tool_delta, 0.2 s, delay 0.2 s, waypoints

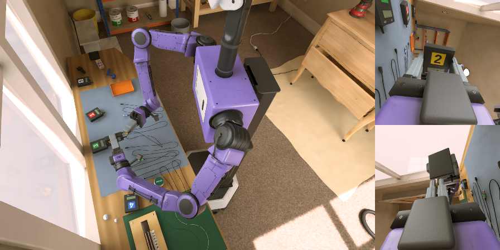R -255 928 591, -50 -3 -87, 1 100 -4, 9. L -313 942 547, -41 -17 90, 8 -98 -16, 64. Base. Camera 1860, 4 82 56, 100 -5 0

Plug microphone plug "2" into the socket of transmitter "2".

R504500503499500501492 L497501501500499500490 B500500500
